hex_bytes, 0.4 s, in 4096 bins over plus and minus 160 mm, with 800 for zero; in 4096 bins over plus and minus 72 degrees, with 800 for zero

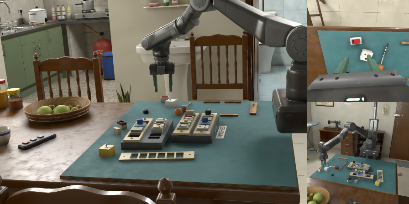R 14 482 1981, 0 100 -1, 99 0 -14, 56. Base. Camera 573, -2 26 96, 100 7 0

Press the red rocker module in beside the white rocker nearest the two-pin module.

A057D98CC8058007F27E4800800800
